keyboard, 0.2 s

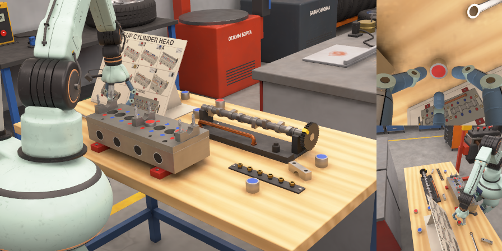R -282 591 1667, 0 100 0, 25 0 97, 44, tips 0 -30 146, 26 15 147, -26 15 146. Base. Camera 655, -2 38 92, 100 6 0

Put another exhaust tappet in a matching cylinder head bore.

> f13 s1
